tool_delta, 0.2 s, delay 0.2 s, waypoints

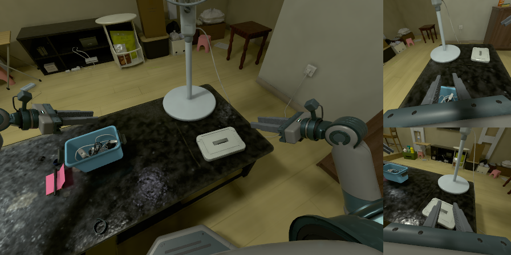R 260 463 431, -53 54 65, 78 1 63, 36. L -405 462 462, 59 55 60, 71 0 -70, 36. Base. Head -14 49. Camera 738, 0 75 66, 100 0 0

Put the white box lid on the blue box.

R500499500500499499500 L500500500500500500500 B499498485
